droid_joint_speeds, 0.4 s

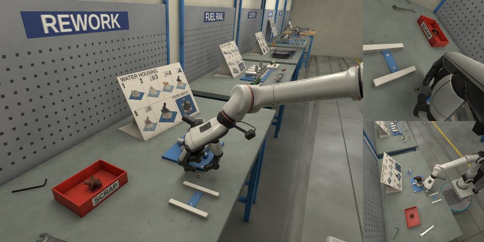R joints 11 1 109 19 50 -76, 607 -10 900, 4 -7 -100, 85 53 0, 10, tips 25 44 155, 25 89 157, 9 62 105, -14 57 94, -30 55 84. Torso joints 327. Base. Camera 349 588 1396, 44 -79 -43, -88 -48 0

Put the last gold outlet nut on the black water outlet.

[-0.01, 0.07, 0.04, 0.11, -0.07, -0.14, 0.93, 0.000, 0.000, 0.000, 0.000, 0.000, 0.000, 0.000, 0.000, 0.000, 0.000, 0.000, 0.000, 0.000, 0.000, 0.000, 0.000, 0.000, 0.000, 0.000]
